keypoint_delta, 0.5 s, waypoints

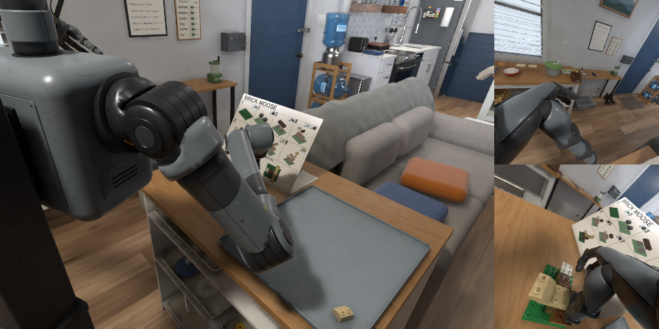R 23 523 861, 1 100 0, -9 0 100, 27, tips 17 17 107, 27 76 109, 6 44 74, -13 40 67. L -488 150 989, 58 67 47, 66 -5 -75, 96, tips 17 13 122, 29 -106 123, 6 -107 125, -18 -107 121. Base. Camera 617, 2 48 88, 100 -4 0

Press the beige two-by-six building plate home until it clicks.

R500515500499500495498500504t500500500i500500500r500500500 L500500500
